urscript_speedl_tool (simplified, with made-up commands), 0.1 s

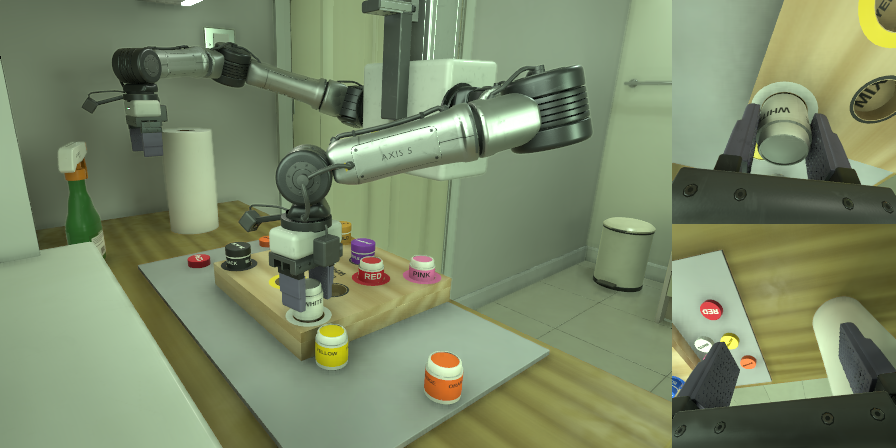R -422 128 992, 0 100 0, -59 0 81, 94. L -39 280 575, 0 100 -1, 65 1 76, 43. Base. Camera 366, 0 29 96, 100 -1 0

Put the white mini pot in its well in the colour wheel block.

right: speedl(in_tool([0.000, 0.000, 0.000, 0.00, 0.00, 0.00]), a=5)
right: rq_move(1)
left: speedl(in_tool([0.008, 0.001, 0.043, 0.00, 0.00, 0.00]), a=5)
left: rq_move(154)
set_base([0.000, 0.000, 0.00])
